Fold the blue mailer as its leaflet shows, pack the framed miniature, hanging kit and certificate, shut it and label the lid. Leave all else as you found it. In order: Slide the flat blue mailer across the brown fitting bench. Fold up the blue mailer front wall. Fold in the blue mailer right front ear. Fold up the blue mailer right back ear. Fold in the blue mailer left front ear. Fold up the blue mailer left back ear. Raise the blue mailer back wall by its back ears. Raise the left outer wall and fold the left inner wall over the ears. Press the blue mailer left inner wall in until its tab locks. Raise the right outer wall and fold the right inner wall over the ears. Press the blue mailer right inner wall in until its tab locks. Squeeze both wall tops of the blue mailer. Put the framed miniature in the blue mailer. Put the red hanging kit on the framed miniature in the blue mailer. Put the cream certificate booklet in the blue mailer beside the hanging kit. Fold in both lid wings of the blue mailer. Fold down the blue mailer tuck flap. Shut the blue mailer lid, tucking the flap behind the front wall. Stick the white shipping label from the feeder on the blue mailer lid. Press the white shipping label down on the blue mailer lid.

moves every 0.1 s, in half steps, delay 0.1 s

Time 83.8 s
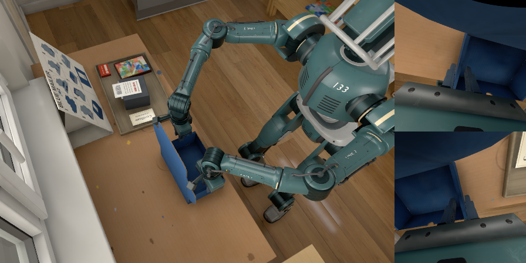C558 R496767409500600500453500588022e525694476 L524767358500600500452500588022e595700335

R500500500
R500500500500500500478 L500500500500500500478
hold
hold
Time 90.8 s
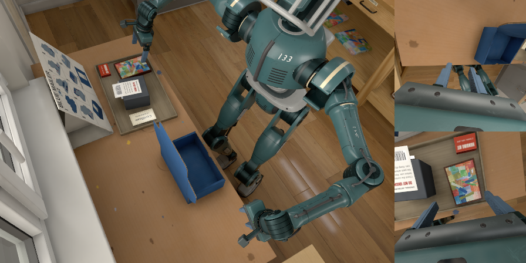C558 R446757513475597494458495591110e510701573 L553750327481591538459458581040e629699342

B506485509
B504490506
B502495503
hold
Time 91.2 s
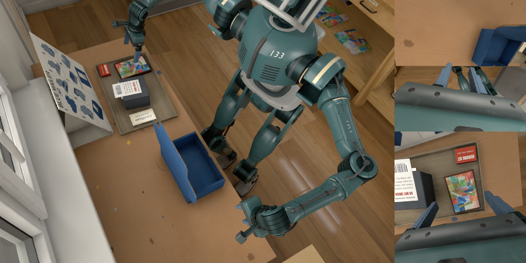C558 R439757512475597493456495590110e500701573 L550750329480591537457458580040e626699346

hold
hold
hold
E497500
E479500
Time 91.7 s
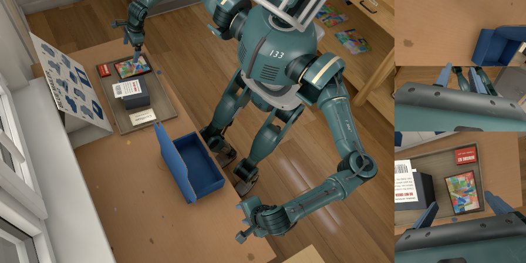C558 R438757512475597493456495590110e500701573 L550750329479591537457458580040e626699346

E452500
E426500
E418500
E433500
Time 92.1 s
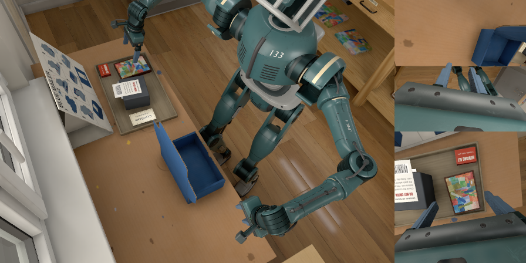C558 R438757512475597493456495590110e500701573 L550750329479591537457458580040e626699346

hold
hold
hold
hold
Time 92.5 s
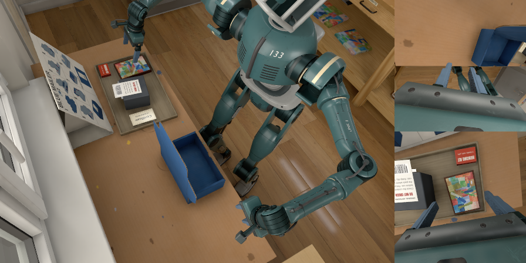C558 R438757512475597493456495590110e500701573 L550750329479591537457458580040e626699346

hold
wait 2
R498538506503500486479
R498576510507498472500
R497594514509498465500
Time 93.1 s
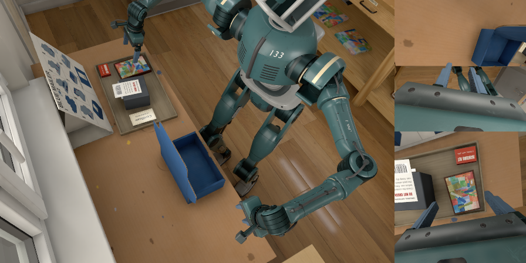C558 R438760512479598494456496589109e499700573 L550750329479591537457458580040e626699346

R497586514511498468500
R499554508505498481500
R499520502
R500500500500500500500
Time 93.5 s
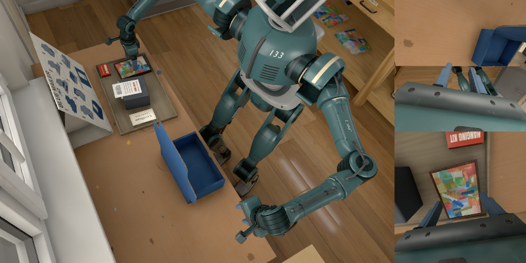C558 R438776515500600500454500589089e488697565 L550750329480591537457458580040e626699346

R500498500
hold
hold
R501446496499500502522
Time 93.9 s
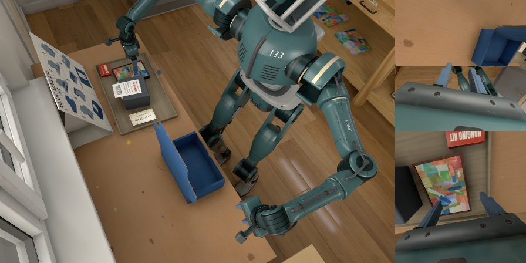C558 R438777515500600500454500589089e488697565 L550750329479591537457458580040e626699346

R504400489498500506500
R513422473493504528500e545520533
R516478459488506547500e551522535
R503548458489504539500e517506511
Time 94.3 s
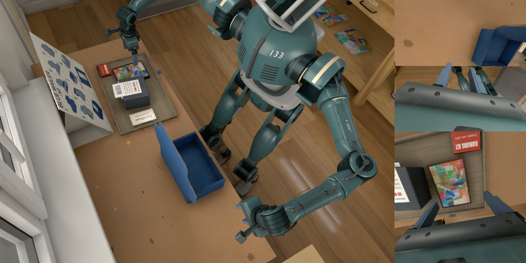C558 R439763512492600498455498589110e493698569 L550750329479591537457458580040e626699346

R486592471493500517500e476490484
R484576485
R493532497
hold
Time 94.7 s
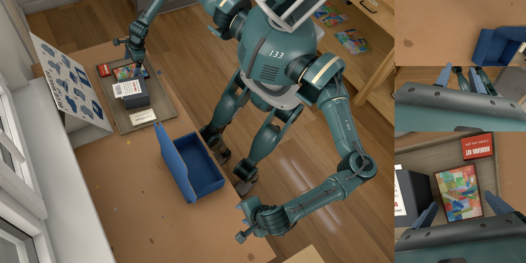C558 R438776506475596493456495590110e492698568 L550750329480591537457458580040e626699346

hold
R503514497
R508528497500502500500
R510532497
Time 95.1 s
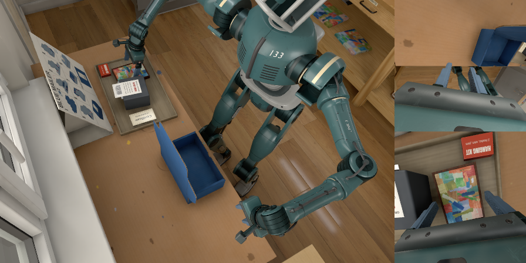C558 R438777506474596493456495590110e492698568 L550750329479591537457458580040e626699346

R510526497
R505514498
R504508500
hold
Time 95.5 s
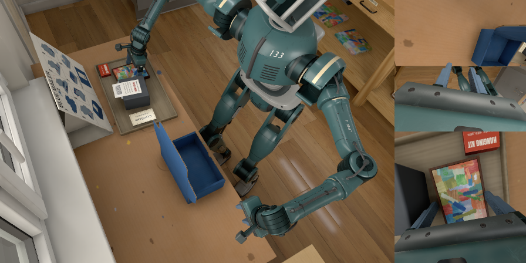C558 R439782505473596493457494590110e490698567 L550750329479591537457458580040e626699346

hold
R502502501
R501496503
R500496506
